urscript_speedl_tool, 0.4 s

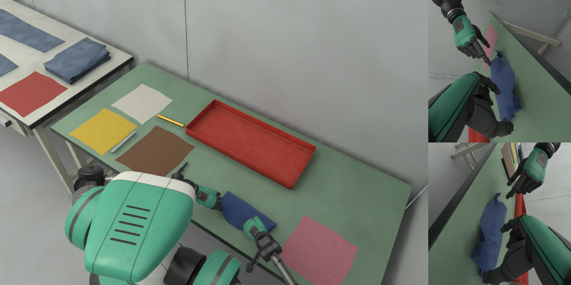R 200 1215 592, 35 82 46, -72 -9 69, 59, tips 15 -3 124, 15 97 126, 6 43 74, -10 40 66, -21 39 60. L 31 1212 710, 36 83 43, -82 6 57, 39, tips 15 -10 125, 15 -84 126, 6 -43 75, -10 -41 66, -22 -39 59. Base. Camera 1274, 2 76 65, 100 -3 0

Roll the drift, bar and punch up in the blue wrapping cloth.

speedl(in_tool([-0.051, 0.048, -0.007, 0.13, 0.25, 0.48]), a=5) # right
rq_move(100) # right
set_thumb([0.000, 0.000, 0.000]) # right
set_index([0.000, 0.000, 0.000]) # right
set_middle([0.000, 0.000, 0.000]) # right
set_ring([0.000, 0.000, 0.000]) # right
set_little([0.000, 0.000, 0.000]) # right
speedl(in_tool([-0.047, 0.097, -0.026, -0.04, 0.31, -0.02]), a=5) # left
rq_move(151) # left
set_thumb([0.000, 0.000, 0.000]) # left
set_index([0.000, 0.000, 0.000]) # left
set_middle([0.000, 0.000, 0.000]) # left
set_ring([0.000, 0.000, 0.000]) # left
set_little([0.000, 0.000, 0.000]) # left
set_base([0.000, 0.000, 0.000])
